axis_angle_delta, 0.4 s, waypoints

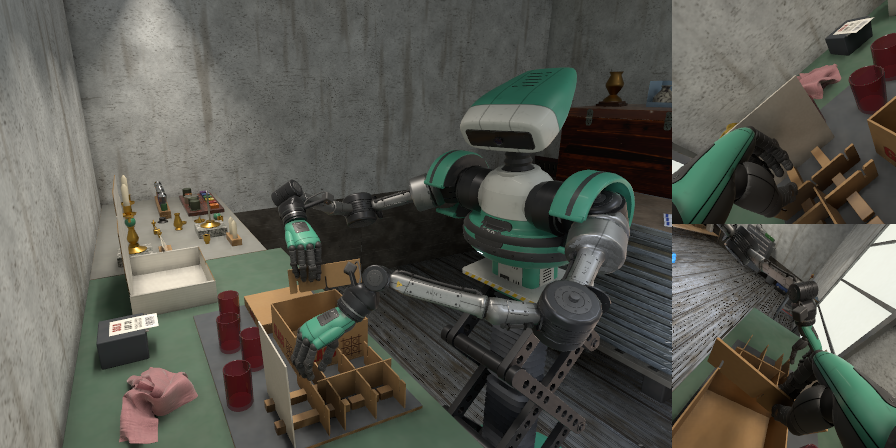R 543 -149 216, -3 18 -98, 17 97 17, 1, tips 15 36 125, 21 51 126, 4 53 124, -13 47 122, -28 49 110. L 647 50 118, 9 -7 -99, -97 21 -10, 15, tips 15 -32 124, 22 -62 125, 4 -62 125, -12 -62 121, -27 -65 110. Base. Camera 975 748 651, -46 -84 -29, -87 49 -2

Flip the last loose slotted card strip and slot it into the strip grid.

right position: -0.9 -0.2 -0.9; rotation: -0.88 -0.18 0.44 11.2; gripper: 0.0; thumb: 0.0 0.6 -0.2; index: -0.1 -0.3 -0.1; middle: 0.0 0.0 0.0; ring: 0.0 -0.1 -0.1; little: 0.0 0.0 0.0
left position: 0.0 0.2 -1.1; rotation: 0.93 0.20 0.31 4.0; gripper: 1.5; thumb: 0.0 0.0 0.0; index: 0.0 -0.1 0.0; middle: 0.0 0.0 0.0; ring: 0.0 0.0 0.0; little: 0.0 0.0 0.0
base: 0.0 0.0 0.0
